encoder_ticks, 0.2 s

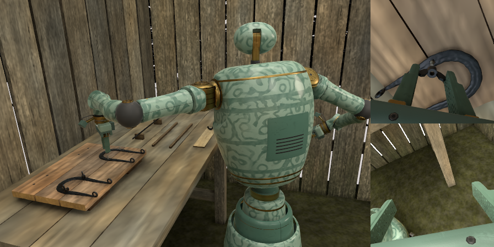R joints -33 55 20 85 -64 65 -114, 338 -475 728, 57 62 -54, 68 -73 -13, 110. L joints 101 111 -92 103 -124 106 54, 286 613 906, -1 -1 -100, 99 10 -1, 37. Torso joints 252. Base. Camera -999 704 1448, 89 -31 -34, -35 -94 -5
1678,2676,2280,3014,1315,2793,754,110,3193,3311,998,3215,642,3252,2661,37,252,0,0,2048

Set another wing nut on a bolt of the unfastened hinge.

1678,2676,2279,3013,1315,2793,753,110,3195,3310,986,3214,646,3238,2669,27,252,0,0,2048
